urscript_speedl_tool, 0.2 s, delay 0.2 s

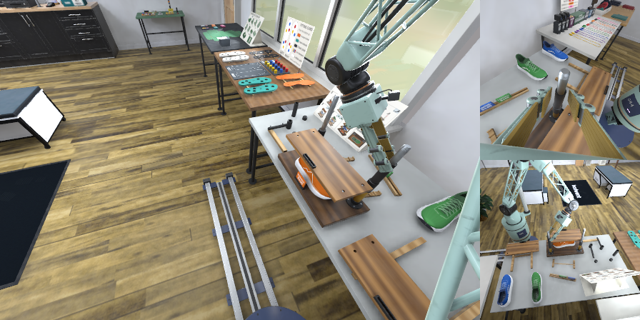R 488 440 395, 52 71 -48, -67 0 -74, 46. Base. Head 37 48. Camera 731, 0 74 67, 100 0 0

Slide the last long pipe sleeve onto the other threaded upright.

speedl(in_tool([-0.142, -0.047, -0.142, 0.37, 0.00, -0.42]), a=5)
rq_move(189)
set_base([0.000, 0.000, 0.00])
set_head([0.00, 0.00])
